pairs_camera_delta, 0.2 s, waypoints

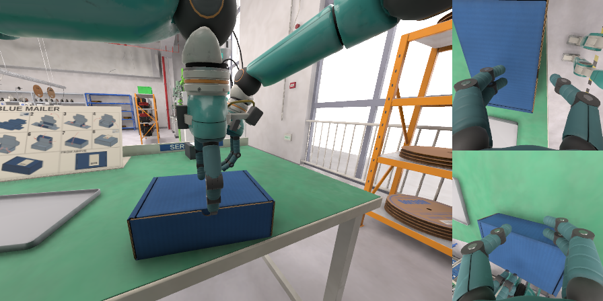R -36 30 436, -40 91 14, 86 31 40, 52, tips 0 -36 146, 12 33 147, -12 34 146. L -28 59 261, -2 92 38, 21 38 -90, 72, tips 0 46 146, 12 -44 147, -12 -42 146. Base. Head -9 14. Camera 237, 0 -97 -24

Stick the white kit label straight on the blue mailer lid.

R: position x=+13 y=-39 z=-9 rotation rx=-0.1 ry=+0.0 rz=-0.1 grip=+1 thumb thumb_x=+0 thumb_y=+0 thumb_z=+0 index index_x=+0 index_y=+0 index_z=+0 middle middle_x=+0 middle_y=+0 middle_z=+0 | L: position x=+0 y=-18 z=-6 rotation rx=-0.1 ry=+0.0 rz=+0.0 grip=+2 thumb thumb_x=+0 thumb_y=+0 thumb_z=+0 index index_x=+0 index_y=-1 index_z=+0 middle middle_x=+0 middle_y=-3 middle_z=+0 | base forward=+0 left=+0 turn_left=+0.0
